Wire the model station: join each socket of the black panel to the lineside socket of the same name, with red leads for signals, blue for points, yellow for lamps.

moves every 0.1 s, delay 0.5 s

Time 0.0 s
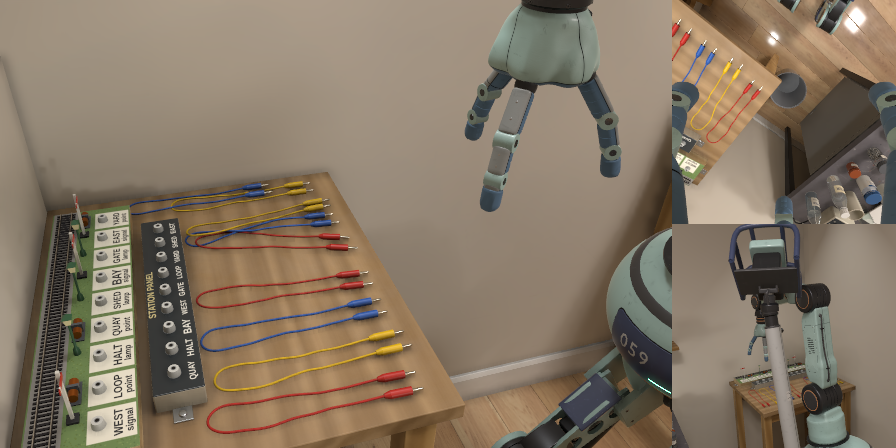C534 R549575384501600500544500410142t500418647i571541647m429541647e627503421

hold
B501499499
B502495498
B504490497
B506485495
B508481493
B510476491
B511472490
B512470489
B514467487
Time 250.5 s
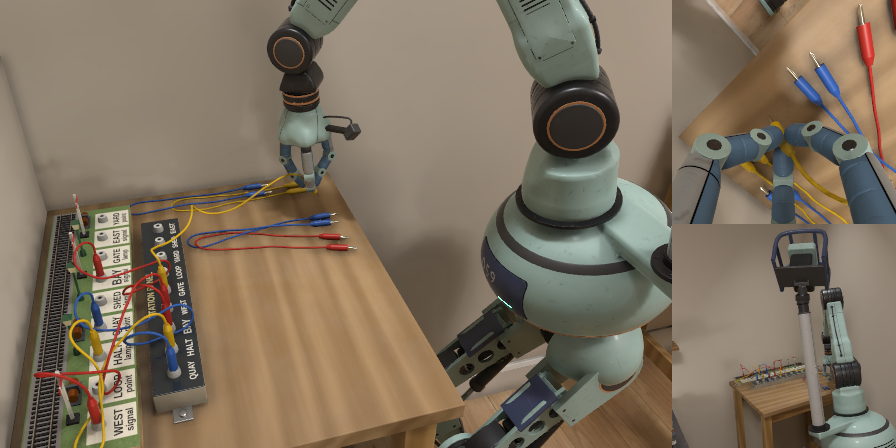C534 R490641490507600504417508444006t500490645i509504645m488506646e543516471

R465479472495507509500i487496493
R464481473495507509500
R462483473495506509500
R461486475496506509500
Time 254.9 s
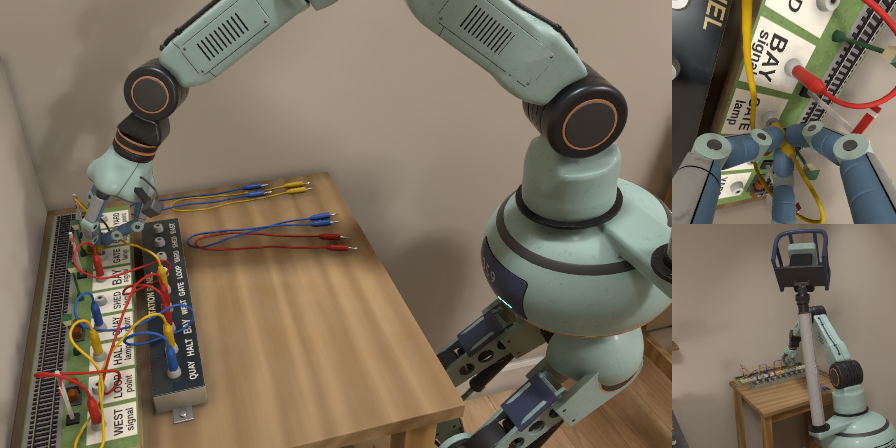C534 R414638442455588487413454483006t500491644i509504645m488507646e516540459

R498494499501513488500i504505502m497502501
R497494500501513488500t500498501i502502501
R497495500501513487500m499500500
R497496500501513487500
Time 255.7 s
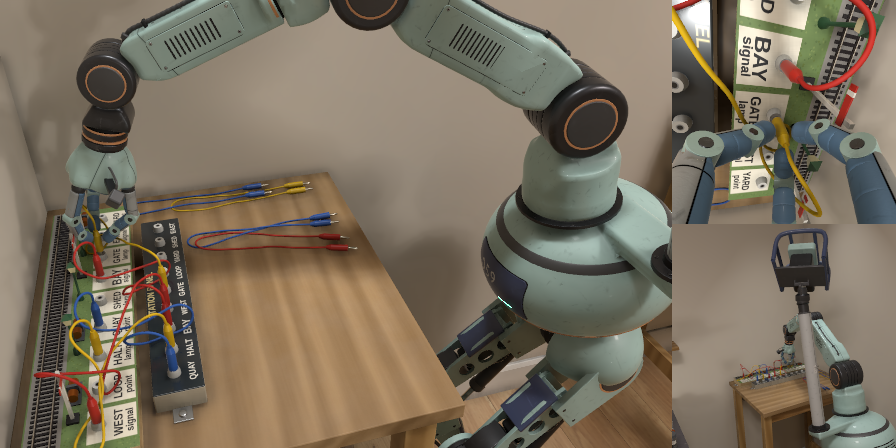C534 R413636442474597498403475505017t500483647i514508647m486508647e511549456

hold
Rt500506500i495497500m504498500
hold
R500501500t500506500m504498500
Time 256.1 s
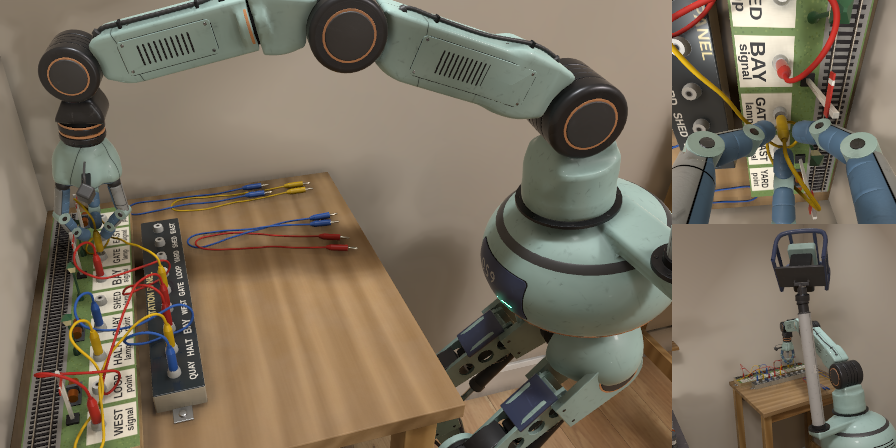C534 R413634442490600502403490521017t500483647i514508647m485508647e504562455

Rt500502499i498499499m501500499
Rt500509496i489494494m510494495
Rt500501500i499499500m503499500
Rt500505497i493496496m506496497
Rt500511494i487492491m513493492
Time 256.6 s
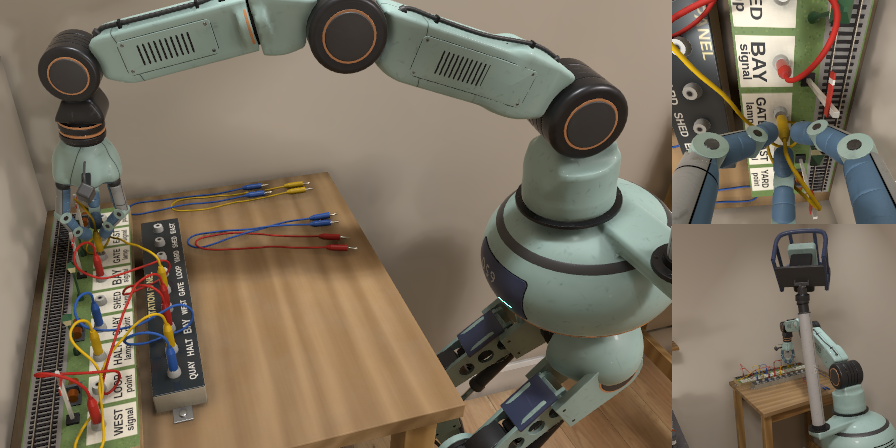C534 R413634442490600502403490521011t500487647i511507647m488507647e504562455

Rt500514492i483490488m516491489
Rt500512494i485491491m514492491
hold
R500503500t500508496i490494494m510494494
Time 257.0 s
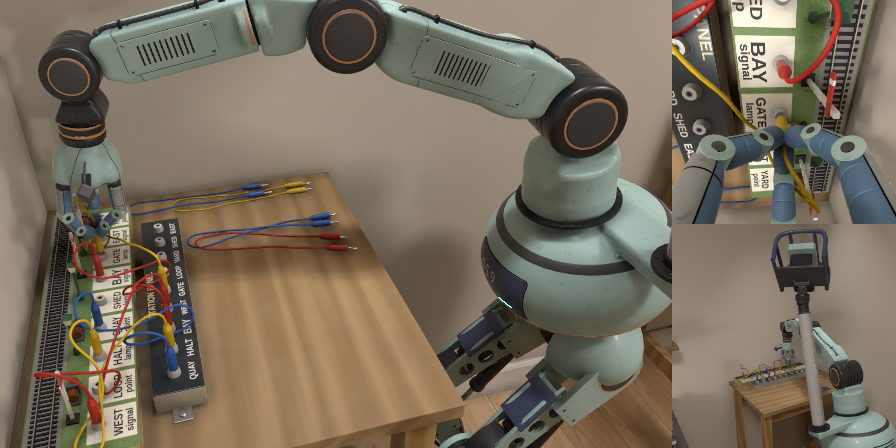C534 R413634442490600502403490521003t500491646i508505646m491505646e504562455

R500506500t500506498i492495496m507496496
R500509500i493495496
R500512500t500506497i492495495m508495495
R499514500t500507496i490494494m510494494
R499516500t500508496i489493493m511493494
R499518500t500508496i488492493m512492494
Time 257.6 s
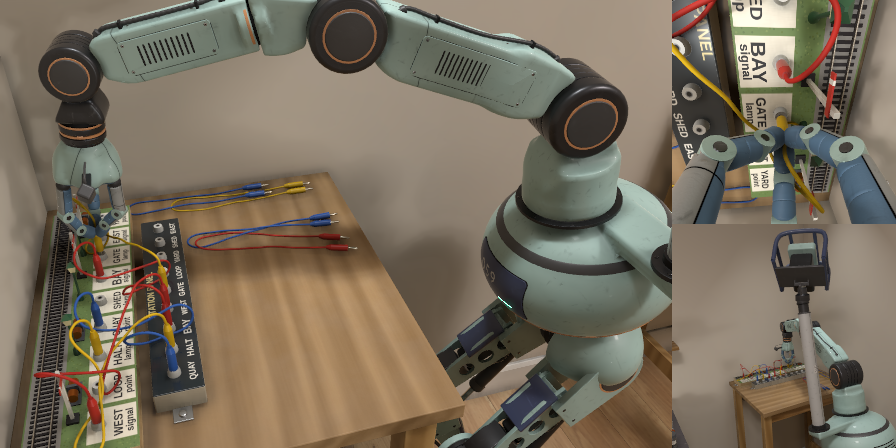C534 R413634442490599502403490521001t500493645i507504646m492505645e504562455

R500516500t500509495i487492492m513492493
R500517500t500510495i486491492m514491492
Rt500511494i485490490m515490491
R499516500i484490490
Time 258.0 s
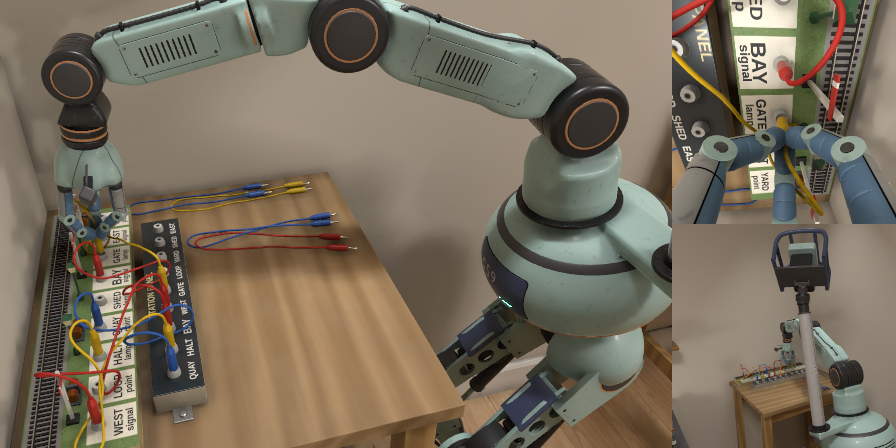C534 R413635442489599501403489521001t500493645i507505645m492506645e504562455

Rt500512494i483489489m516489490
Rt500513493i482489488m517489489
R499515500m518489489
R500509500t500508495i488492492m513492492
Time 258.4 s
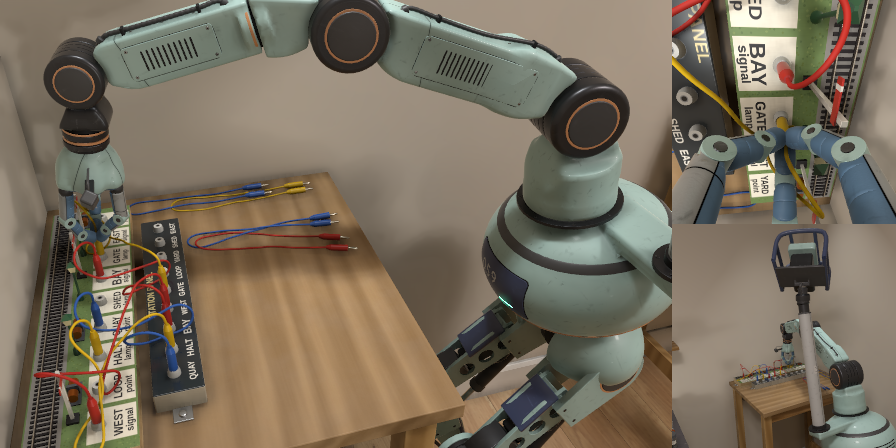C534 R413637442489599501403489521001t500494645i507505645m492506645e504562455

R500502500t500498499i498498498m503497498
R500496500t500492501i506502501m496501501
R500491500t500491502i507503502m495502502
R500491500t500492502i507503502m494503502
Rt500497501i503502501m497502501
hold
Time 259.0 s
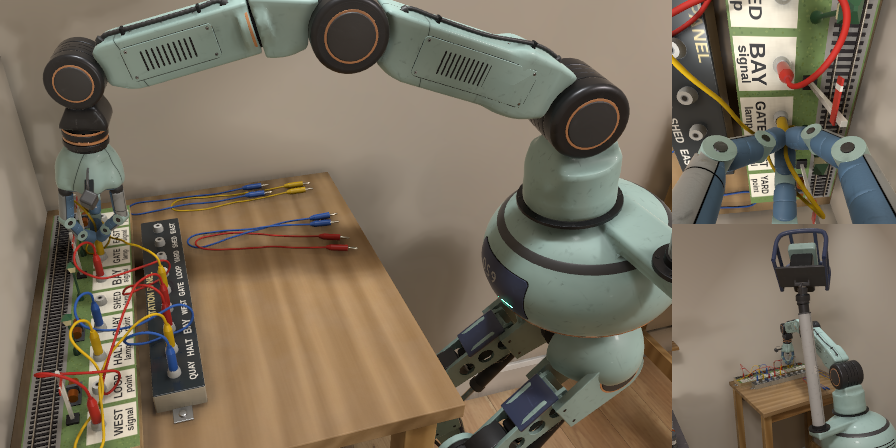C534 R413636442489599501403489521000t500494645i507505645m492506645e504562455

hold
Rt500489500i501501500m499501500
Rt500482500
hold
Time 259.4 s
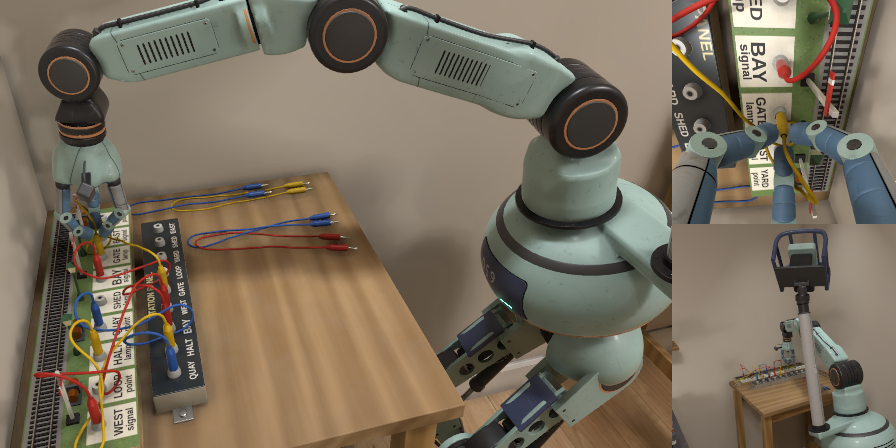C534 R413634442490599502403490521013t500485646i513507646m488507646e504562455

hold
hold
hold
hold
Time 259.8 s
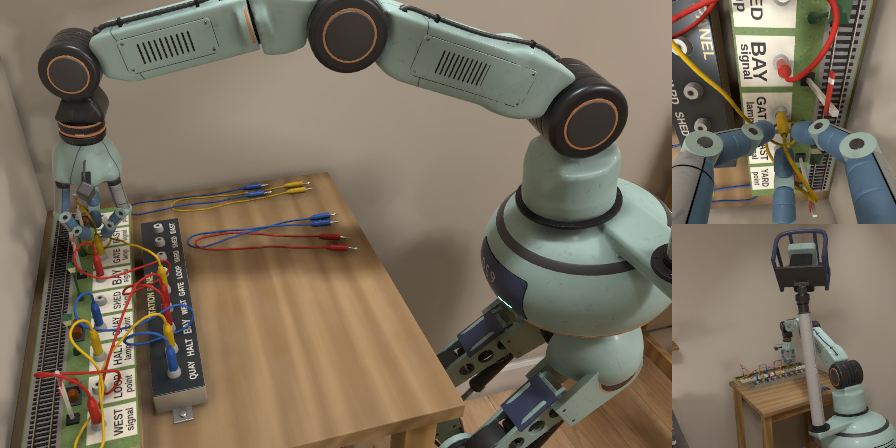C534 R413634442490600502403490521019t500479647i514508647m486508647e504562455

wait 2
R499485501
R500470502
R514469508500499500500
R531476514500498499500
R543485517500496498500
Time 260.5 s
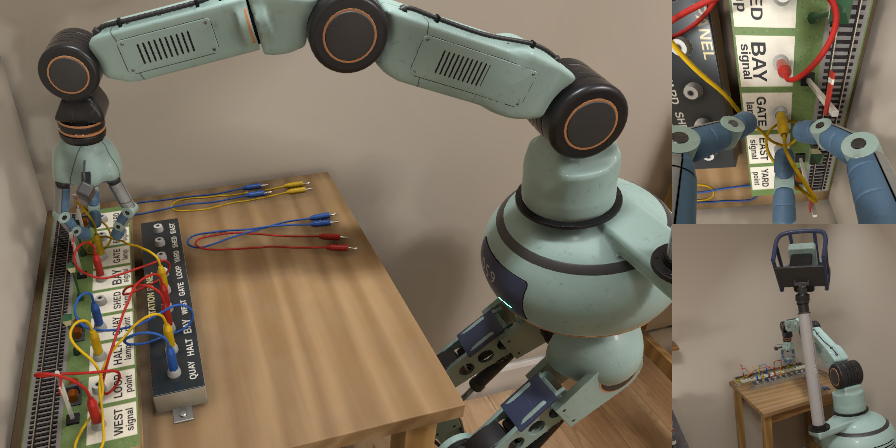C534 R413634442490600502403490521029t500466647i515509647m485509647e504562455

R547494518500494497500
R547500518500494497500
R547502519500494497500
R547505519500494497500
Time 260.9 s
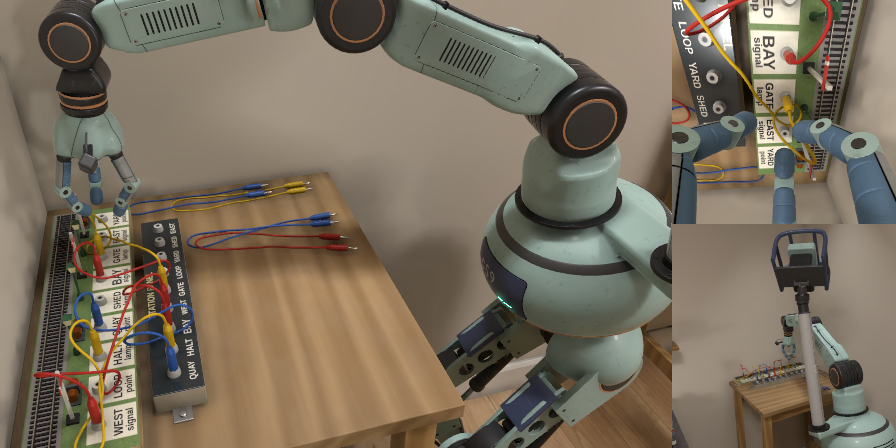C534 R417623445490600501402490520029t500466647i515509647m485509647e507556456

R547508519500494496500
R546512518500494496500
R544514518500494497500
R544516518500494497500
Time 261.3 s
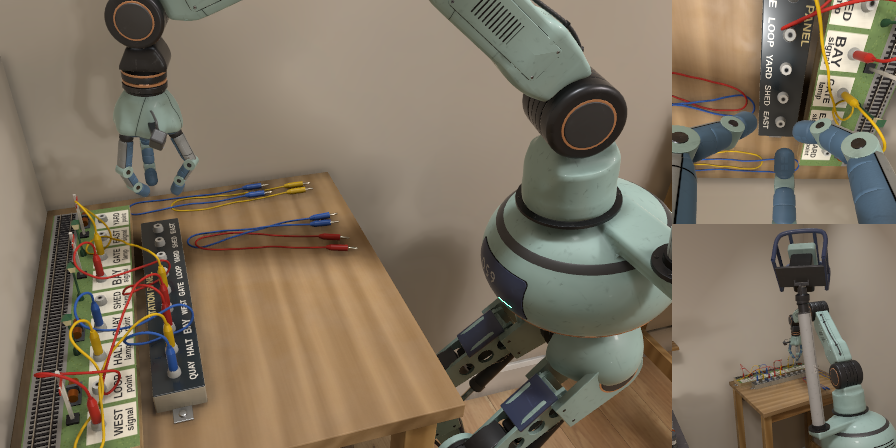C534 R437621453493600500401493512029t500466647i515509647m485509647e522533460

R543518518500494497500
R543519518500494496500
R543519517501494496500
R541518517501495497500
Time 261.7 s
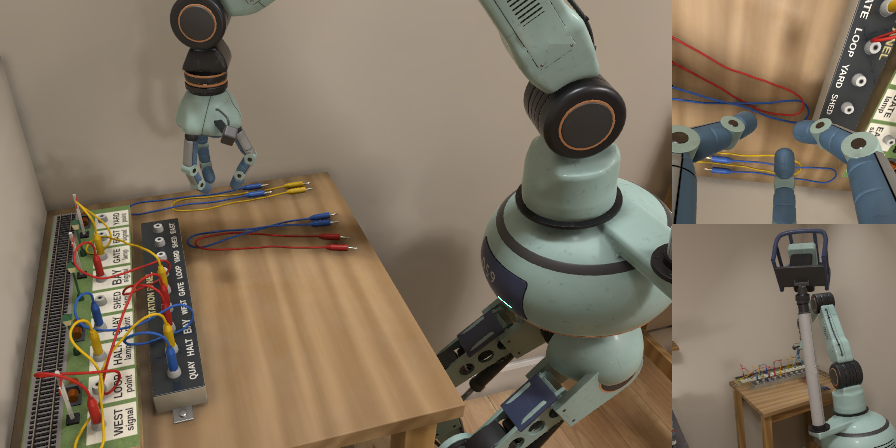C534 R455624460496600500400496504029t500466647i515509647m485509647e534521463

R538517516500495498500
R531514513500496498500
R524511510501497498500
R512505505
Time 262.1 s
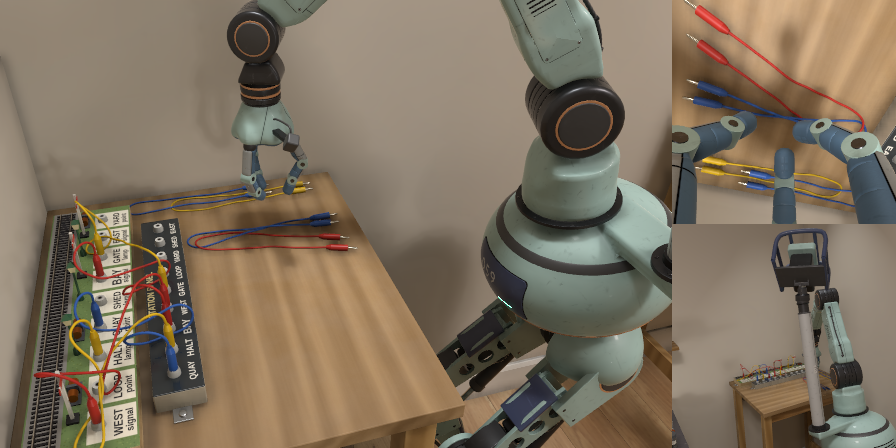C534 R477633469501600499400501493029t500466647i515509647m485509647e543516465

R504501501500499499500
R500500500
hold
R500502500500499500500
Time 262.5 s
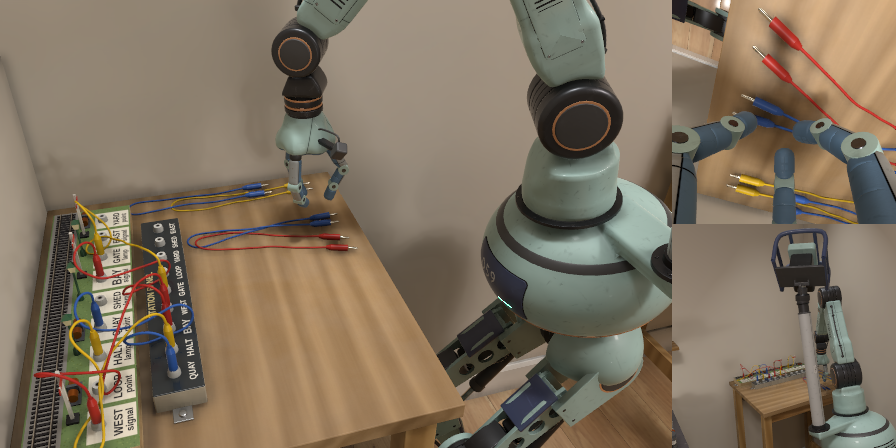C534 R491639475503600500401503487029t500466647i515509647m485509647e548513467

R501509499500495500500
R501517498500490500500
R501520498500490500500
R501518498500492500500
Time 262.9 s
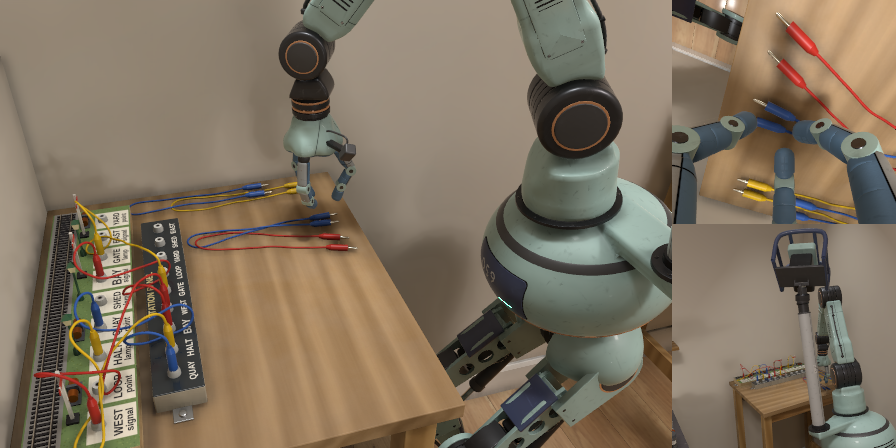C534 R494640477504600500401504485029t500466647i515509647m485509647e548513467

R501514499500495500500
R500511499
R500508500
R500505500
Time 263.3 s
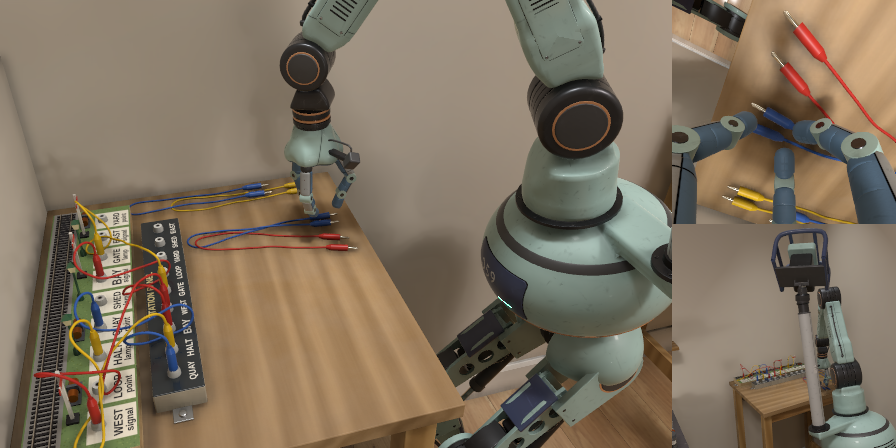C534 R495645476505600500403504475029t500466647i515509647m485509647e546514467

R500504500
R500503500
R500503500
hold
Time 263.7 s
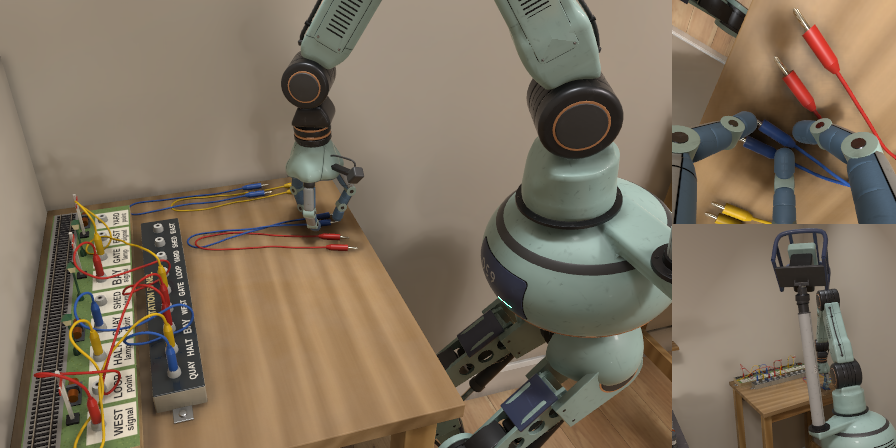C534 R495651476505600501405505469029t500466647i515509647m485509647e541517468

hold
hold
R500502500
hold
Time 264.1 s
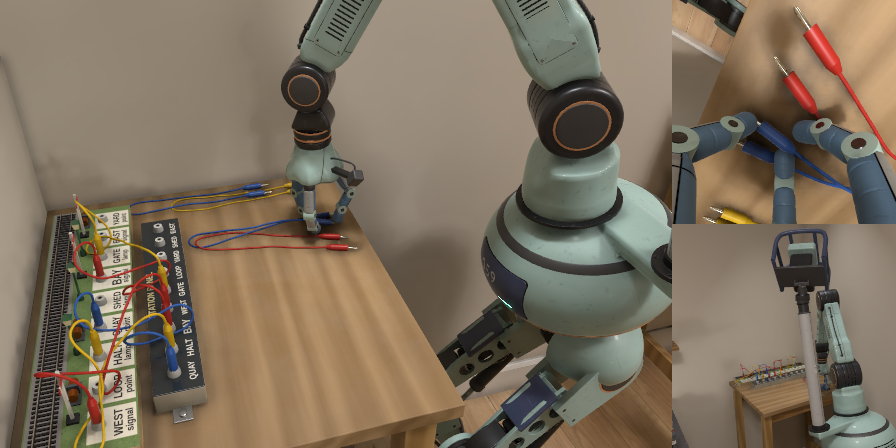C534 R495652476505600501405505470029t500467646i515509647m485509647e540518468

hold
Ri499499500m501499500
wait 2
Ri499499500m501499500
Ri499499500
Rm501499500
Ri499499500
Ri499499500m501499500
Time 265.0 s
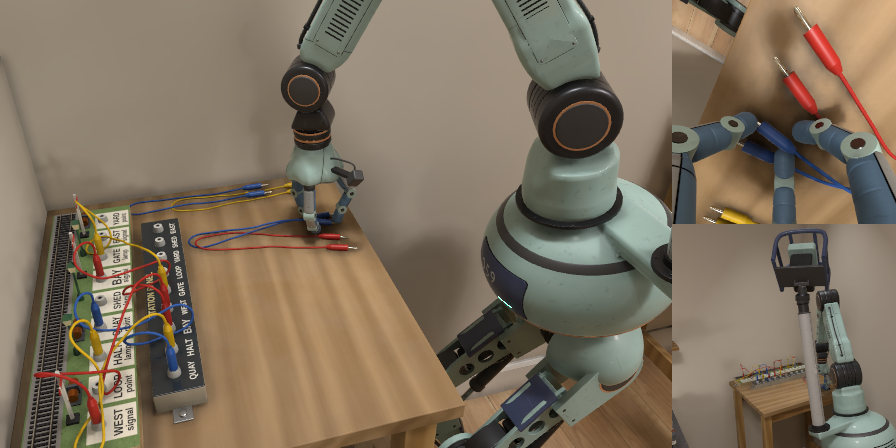C534 R495652476505600501405505470028t500467646i514508647m486508647e540518468

hold
Ri499500500
Ri499500500m501499500
Ri498500500
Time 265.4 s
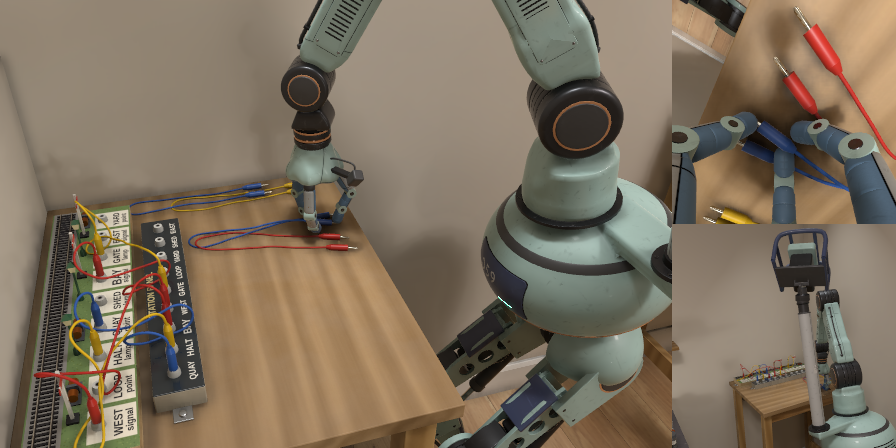C534 R495652476505600501405505470027t500467646i513507647m486508647e540518468

R500502500500500499500i499500500
R499501499502500493500i499499500
R498500499505500486500i499499500m501500500
R498500499506500482500
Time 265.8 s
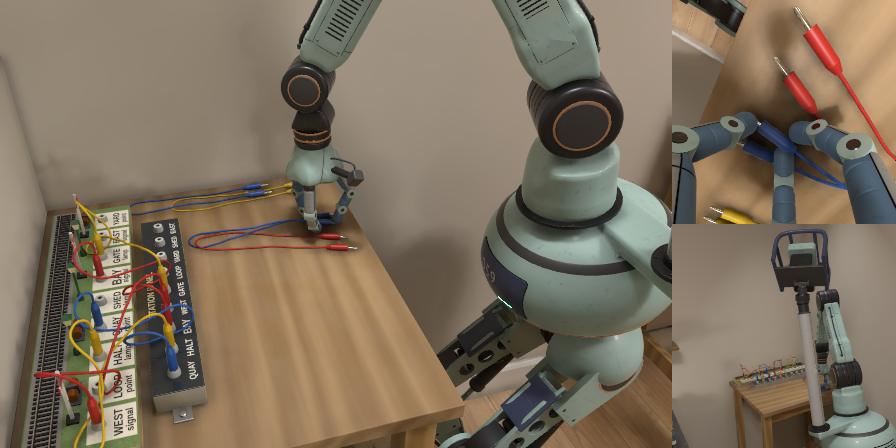C534 R495652476505600501405505470026t500467646i512507647m487508647e540518468

R498500500506500481500
R498500500506500481500i498499499
R498501499506500481500i497500499
R498501499506500481500
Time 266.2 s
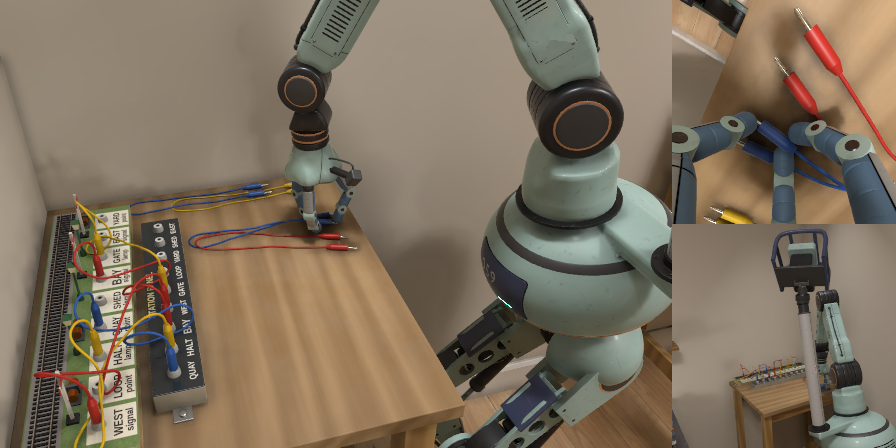C534 R495652476509600502405510470025t500466646i511507647m487507647e538519467

R498501499505500481500
R498501499505500481500
R498501500506500483500
R499501500504500489500
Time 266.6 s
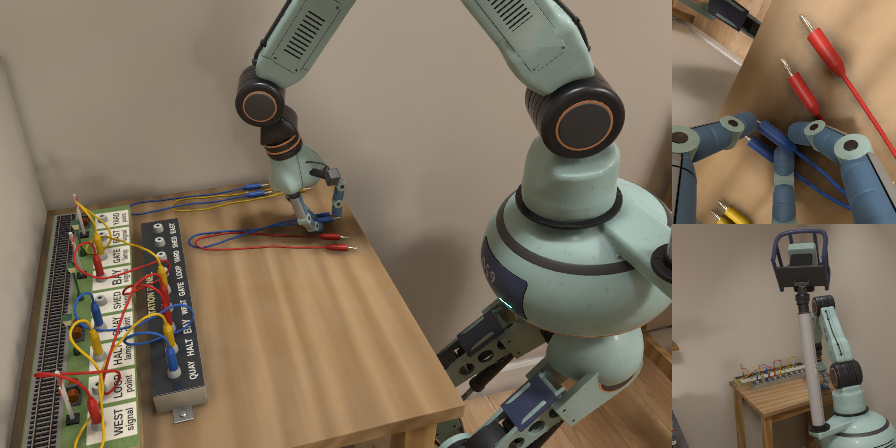C534 R495652476533594510411534471025t500466647i511506647m488507647e528527466

hold
Ri499499500
hold
Ri500498500
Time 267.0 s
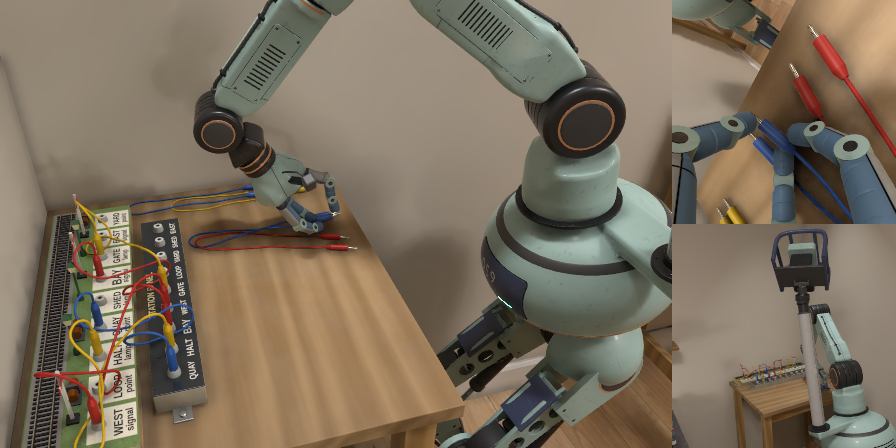C534 R495651476560577519426563476024t500466647i510506647m487507648e516540464

Rt500503500i499499499m502499499
Rt500505500
Rt500505500
Rt500505500
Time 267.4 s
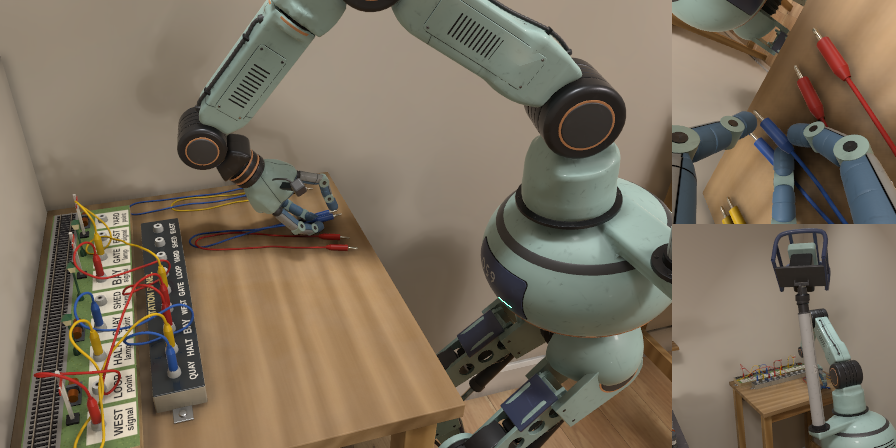C534 R494651476568571521433571478024t500466647i510506647m487507648e512545463

Rt500505500
Rt500505500
Rt500505500
Rt500505500
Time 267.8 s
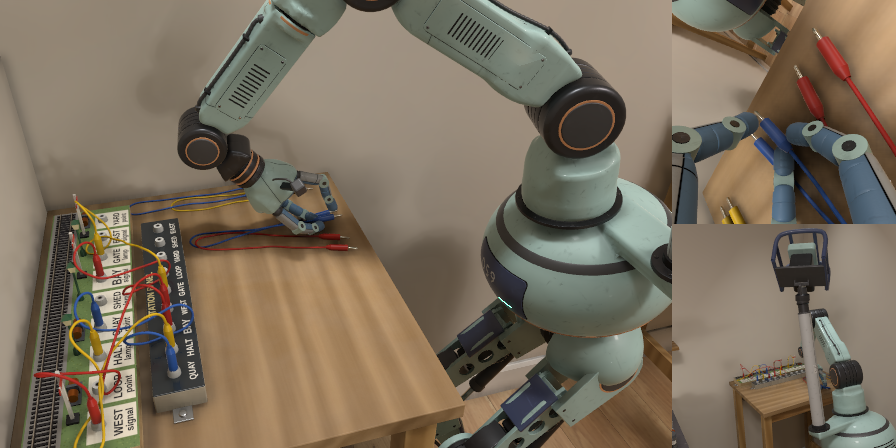C534 R494651476568571521433571478022t500469647i510505647m487507647e512545463

Rt500505500
Rt500505500
Rt500505500
Rt500505500
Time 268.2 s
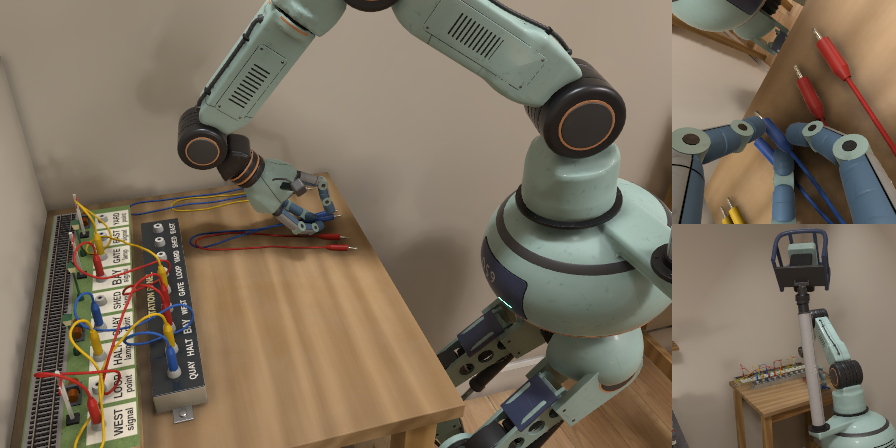C534 R494651476568571521433571478018t500475647i510505647m488507647e512545463

Rt500505500
Rt500505500
Rt500505500
Rt500504498i495498498m506496497
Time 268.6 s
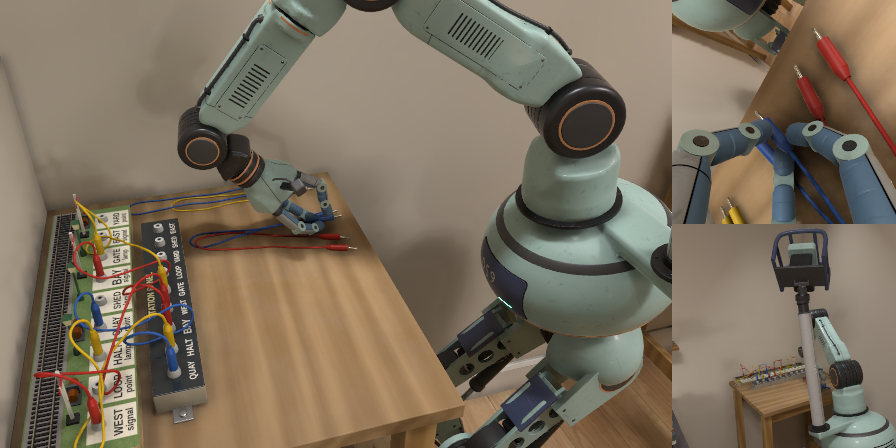C534 R494651476568571521433571478014t500481647i510505647m488507647e512545463

Rt500507496i489494495m512493494
Rt500511494i484491491m517490491
hold
R501499500499500503500
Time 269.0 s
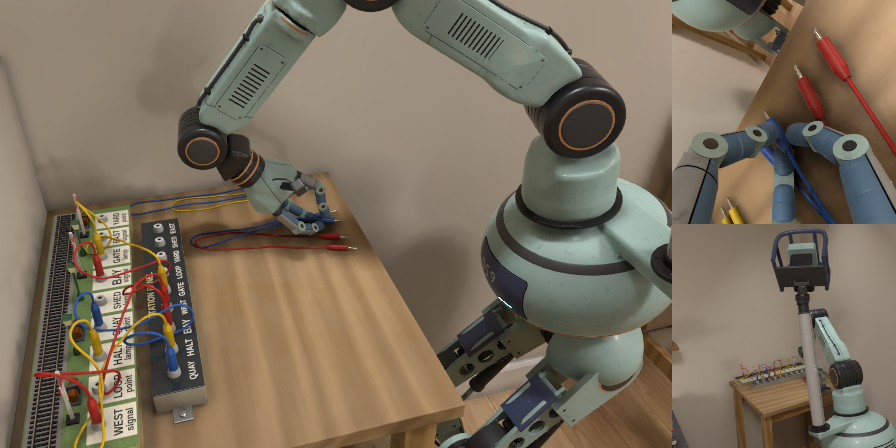C534 R494651476568571521433571478010t500486647i510505647m488507647e512545463

R501499500498500507500
R502498501497500510500
R503497501496500512500
R504496501496500514500
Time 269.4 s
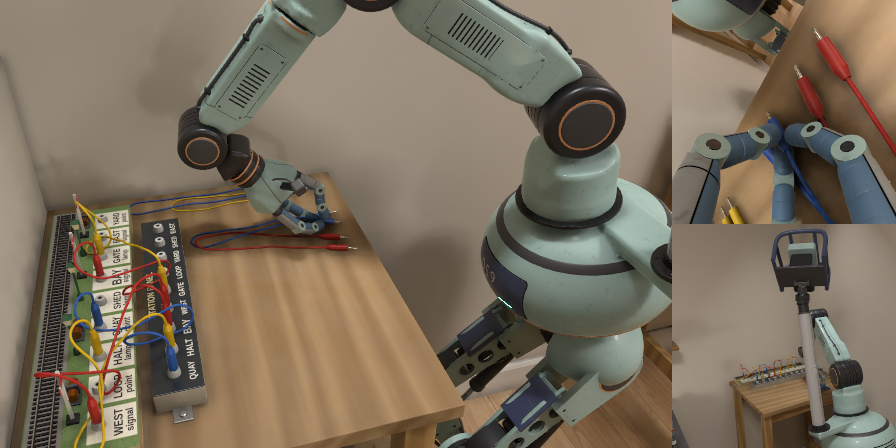C534 R494651476568571521433571478007t500488646i509504646m489506647e512545463

R504495501495500515500
R505493502495500515500
R506491502495500516500
R506489502495500516500
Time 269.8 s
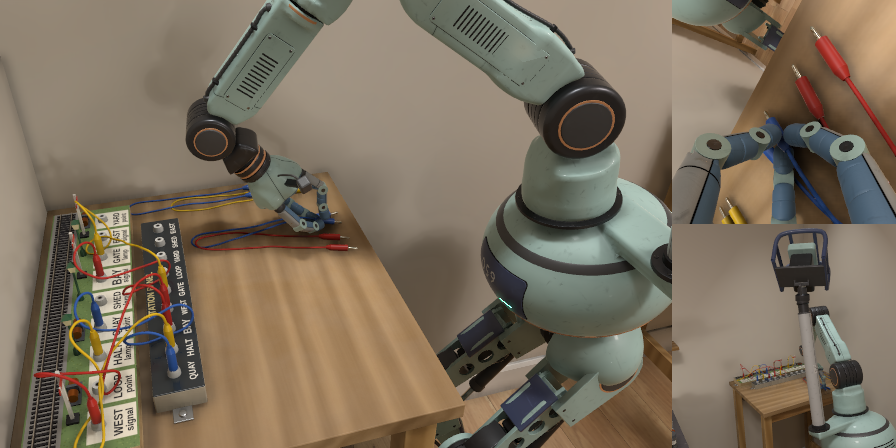C534 R495651476561577519427564476006t500488646i508504646m489506647e516540464

R505487502495500517500
R504486501495501518500
R503486501495500517500
R501490501496500511500
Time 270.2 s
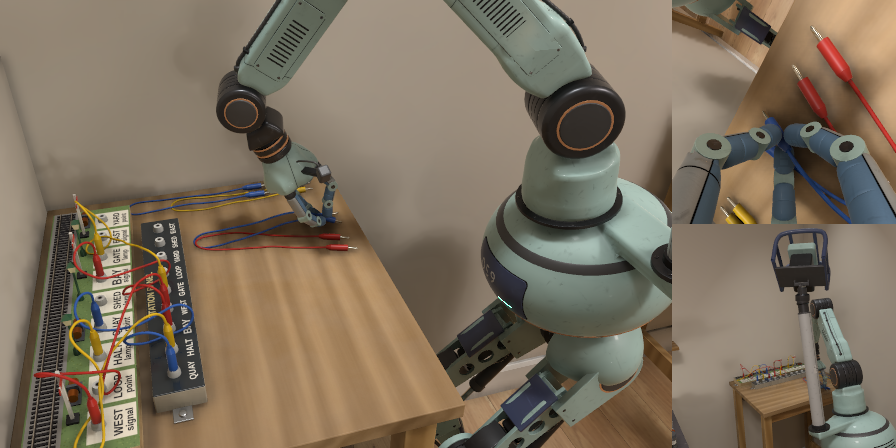C534 R496649476543589513415545473006t500489646i508504646m489506647e526528465

hold
hold
hold
hold
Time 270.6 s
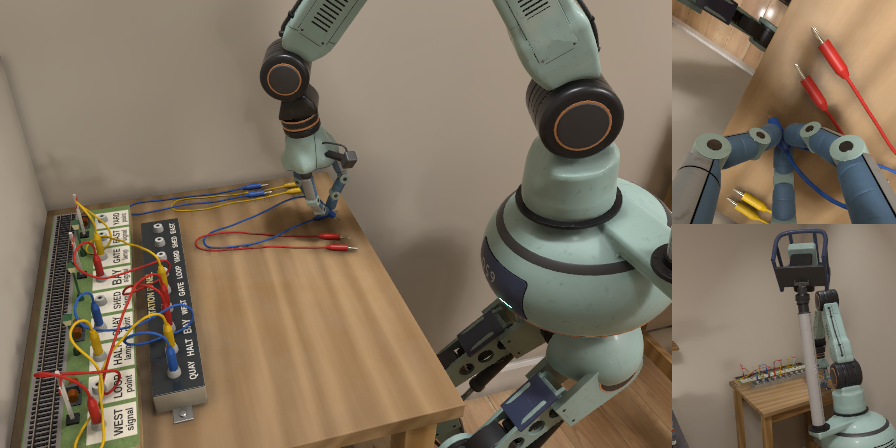C534 R498644477518598506406519471006t500489646i508504646m489506647e542516467

R490496492499503503500
R477491483499506507500
R469488477499507510500
R465486474498508511500
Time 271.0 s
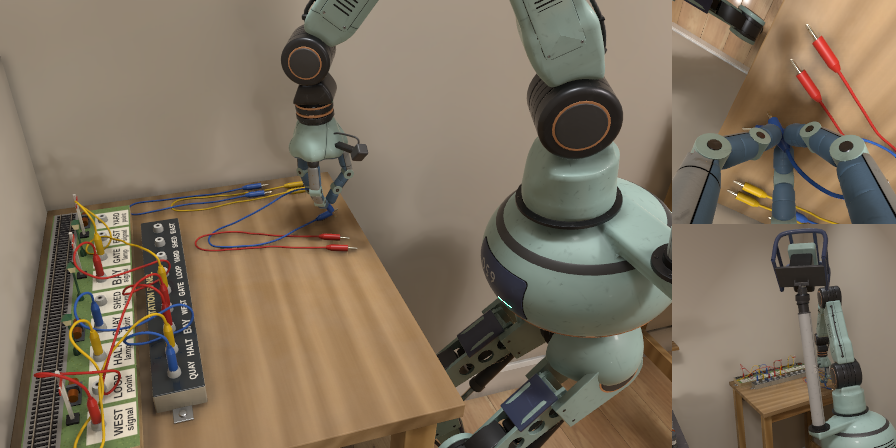C534 R497642477509600502405509470006t500489646i508504646m489506647e548513467

R463485473498510512500
R463485472498510512500
R462485472499509512500
R462486473499509512500
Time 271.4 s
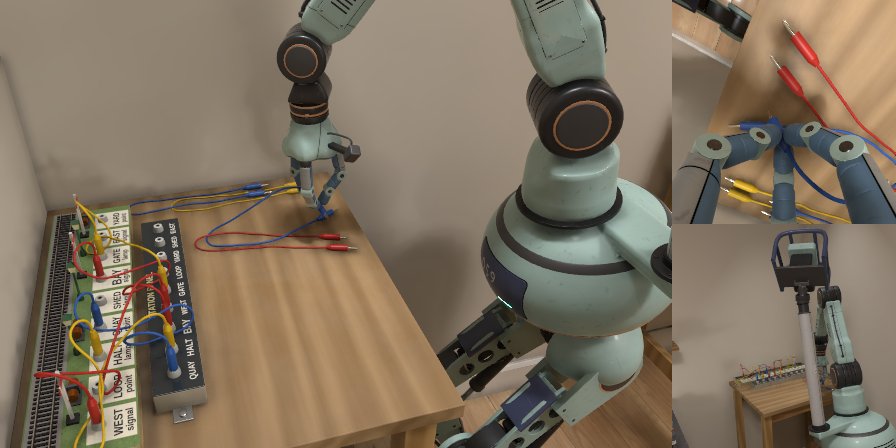C534 R493640473504600501403504474006t500489646i508504646m489506647e548513466

R461487473500510513500
R461489474500509512500
R460492477501509512500
R457494479501509512500
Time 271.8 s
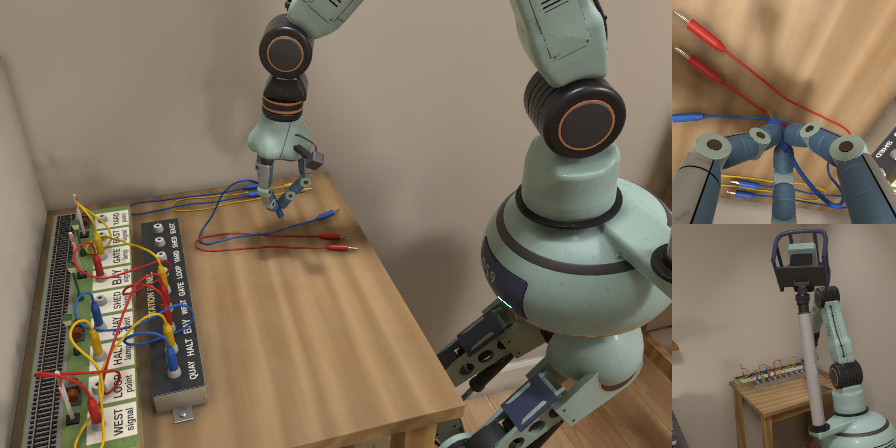C534 R476634461487599500402487488006t500489646i508504646m489506647e548513463

R457498479501507509500
R462502479501504506500
R477505477
R494507476
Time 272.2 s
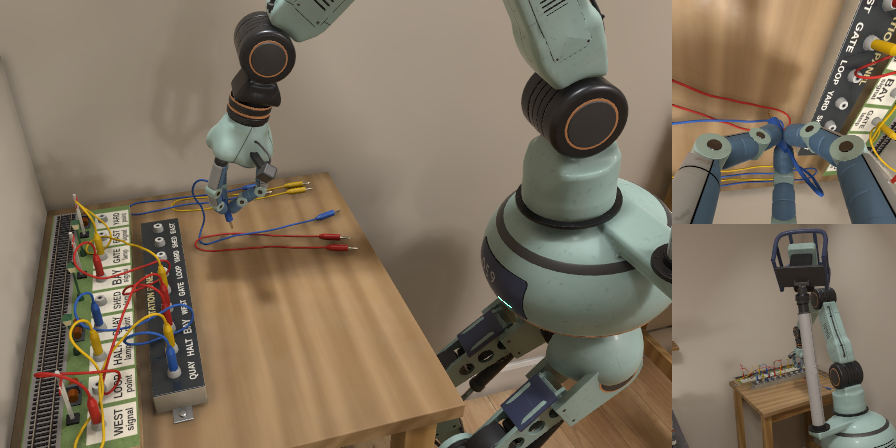C534 R459628449470595503405470502006t500489646i508504646m489506647e545515459

R501510483500500501500
R502513492
R501509497
hold
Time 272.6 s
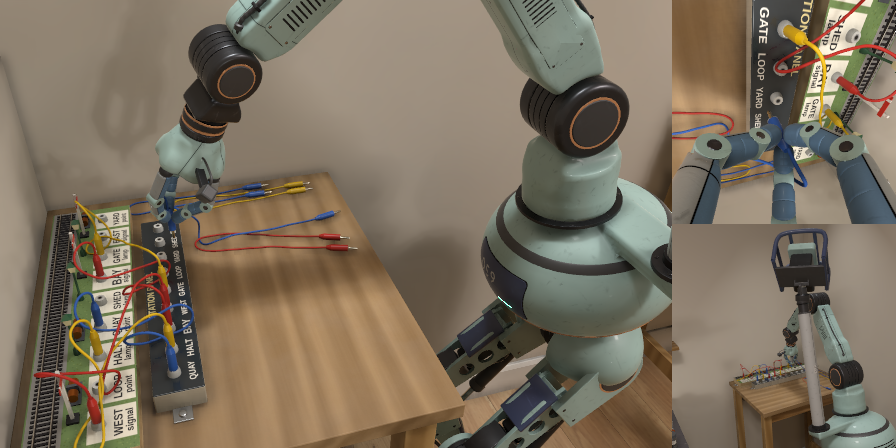C534 R441627440458591508410458511006t500489646i508504646m489506647e536522454

hold
hold
hold
R501504499501500501500
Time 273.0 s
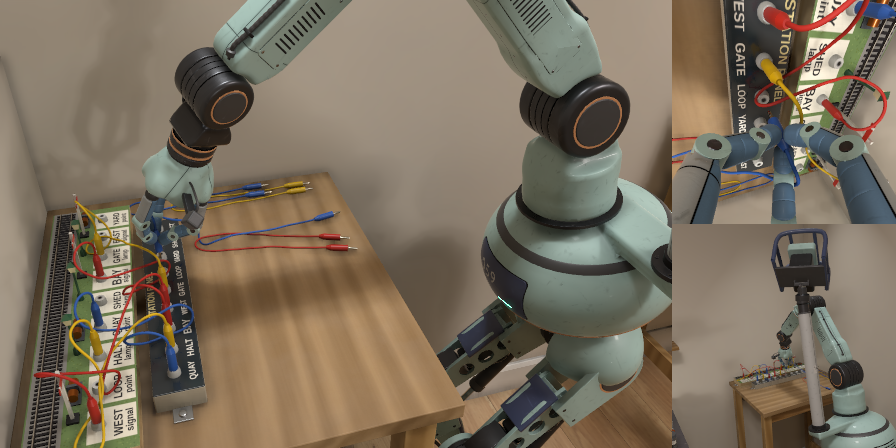C534 R439631432457590509411456511006t500489646i508504646m489506647e533525450

R502508498502500502500
R501508499
R500505500
R500503501
R499502501
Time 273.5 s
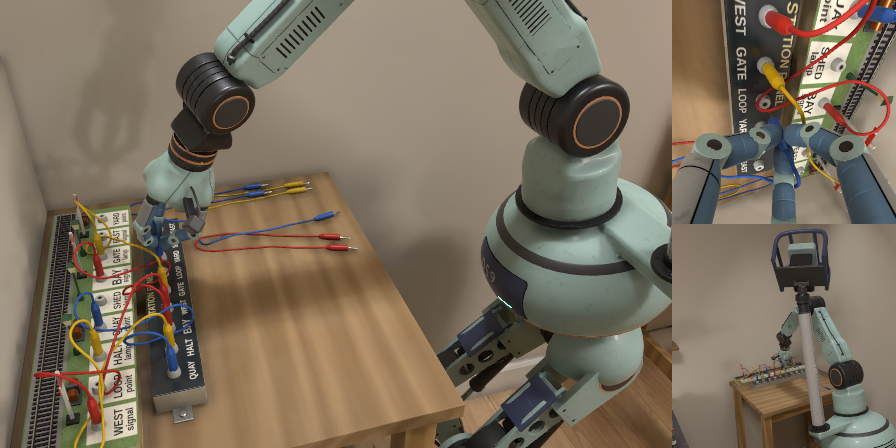C534 R439631432457590509411456511006t500489646i508504646m489506647e533525450

hold
R499501501
R500502501
R500503500
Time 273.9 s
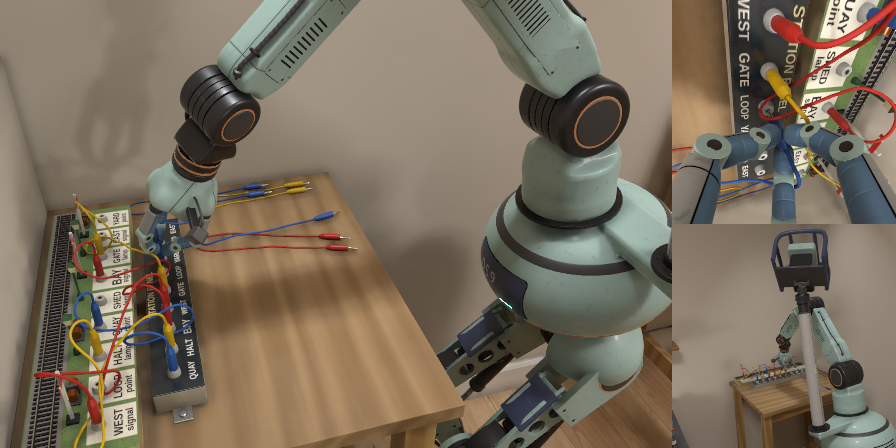C534 R440634432455589510412454510006t500489646i508504646m489506647e532526449

hold
hold
hold
hold
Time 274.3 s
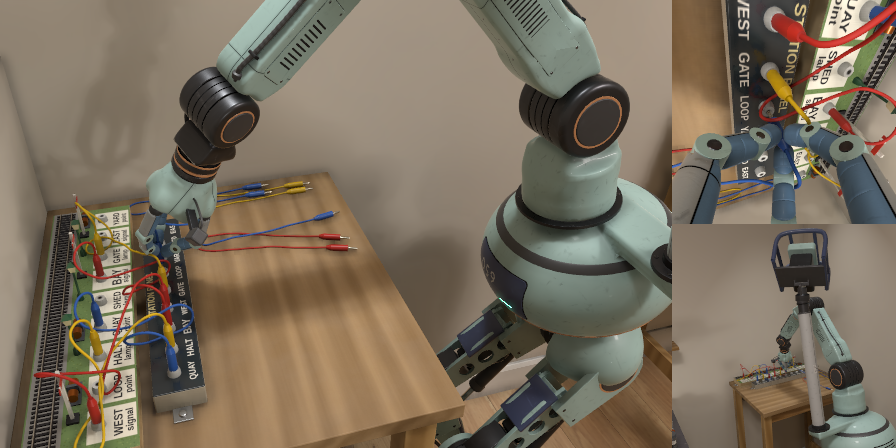C534 R439635432455589510412455510006t500489646i508504646m489506647e532526449

R500503500
R500505500
R500506500
R500507500
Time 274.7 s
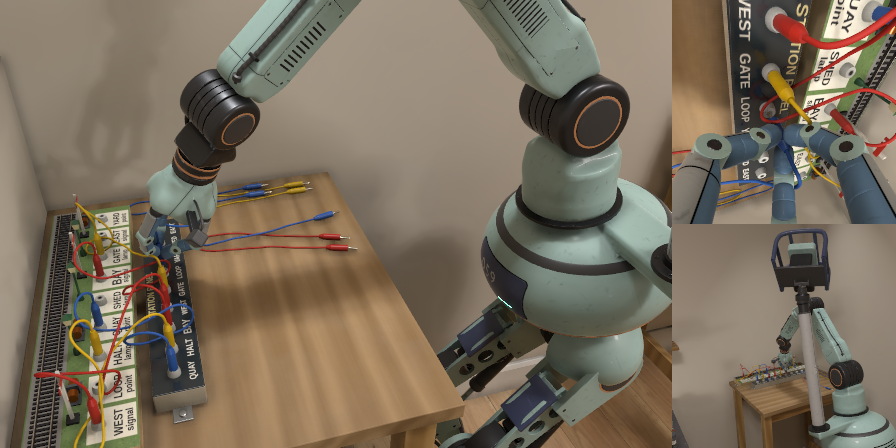C534 R439636432455589510412455510006t500489646i508504646m489506647e531526449

hold
hold
hold
hold
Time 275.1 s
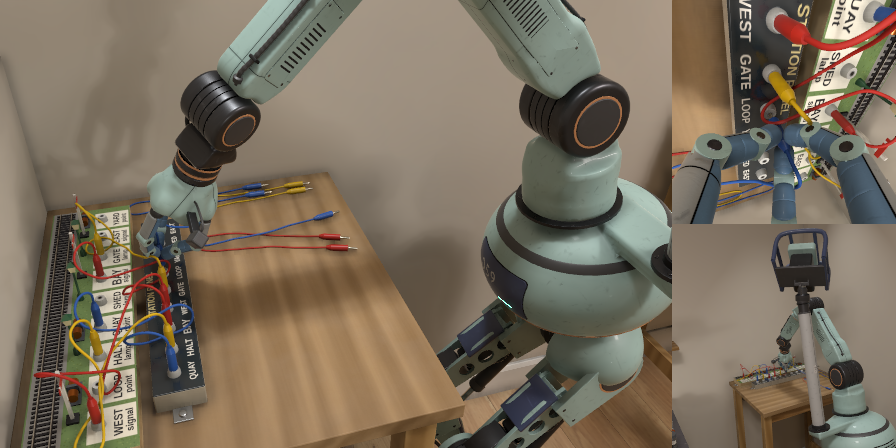C534 R440636432455589510412454510006t500489646i508504646m489506647e531527449

R500502500
R500501500500500499500t500506497i490496494m511493493
R498498502498501493500t500499499i499501498m503498497
R497496502497501485500t500495501i505504500m497501499
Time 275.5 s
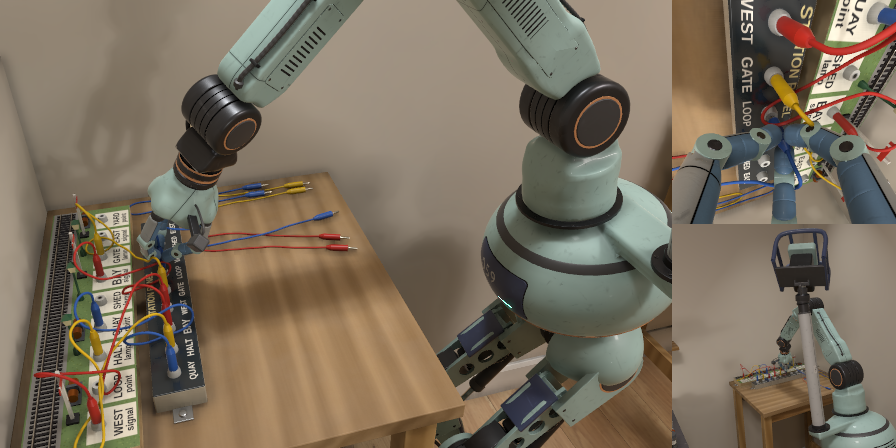C534 R440637432455589510412454510006t500489646i508504646m489507647e531527449

R497495501495500482500t500495500i506504500m497502499
R498494501495500482500t500495501i506504501m496503500
R498495501495500482500t500498501i503502501
R497495501495500483500
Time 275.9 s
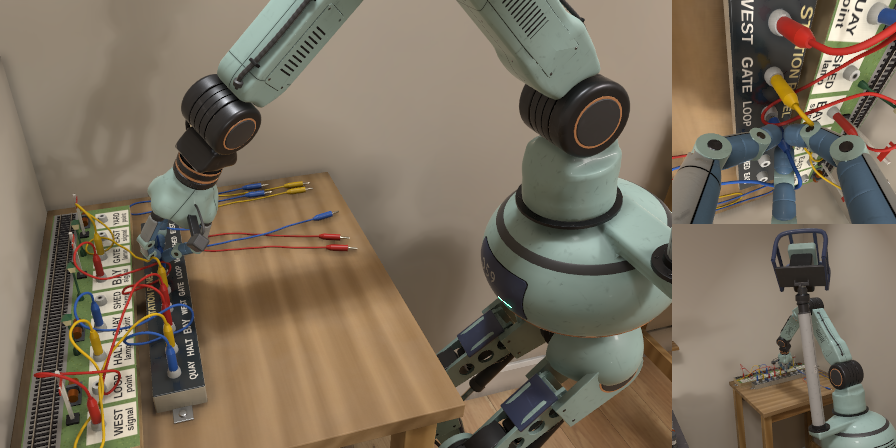C534 R440637432455589510412454510006t500489646i508504646m489506647e531527449

R498497501497500489500t500501500m500500501
hold
hold
hold
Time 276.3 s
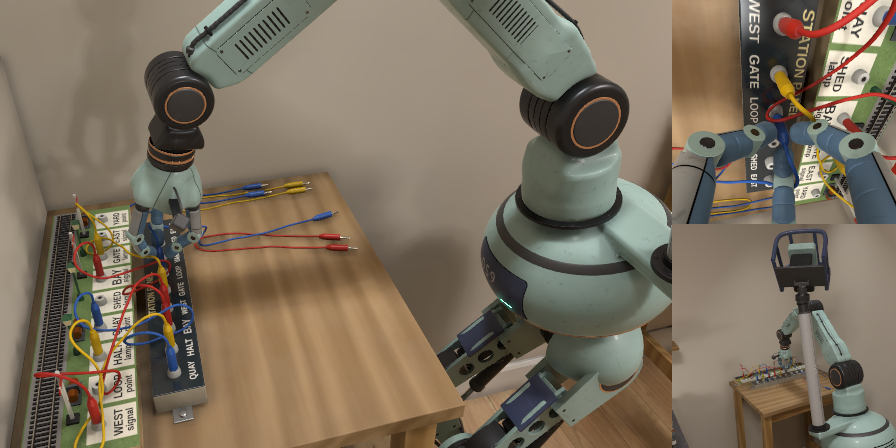C534 R439635433478598505403478513015t500484646i514508646m487507646e525532451

hold
R500501500t500506500i495497500m505497500
hold
R500501500i495497500m505497500
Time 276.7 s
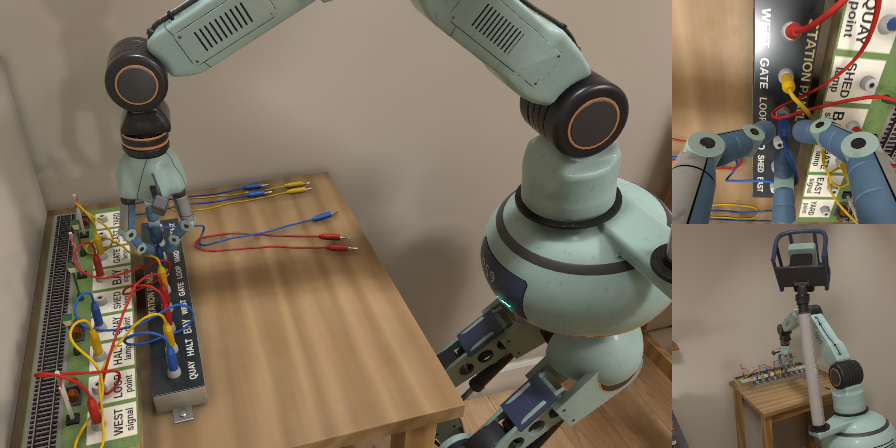C534 R439634433496600500401496514018t500483647i515508647m485508647e519538452

Rt500504498i494497497m507496497
R500503500t500513493i483491490m517490489
R500506500t500501500i498499500m501500500
R500508500i499500500m502499500
R500510500t500506497i491495495m510495494
